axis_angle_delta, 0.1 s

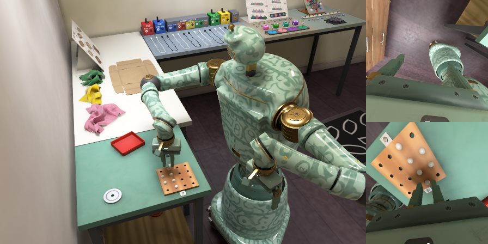R 477 -53 50, 0 0 -100, 83 -56 0, 23. L 313 320 136, -9 0 -100, 0 -100 0, 110. Base. Camera 843 780 924, -38 -71 -59, -87 50 -4

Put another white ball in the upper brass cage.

right position: 0.0 -0.1 -1.6; rotation: -0.36 -0.93 0.00 0.5
left position: 0.0 0.0 0.0
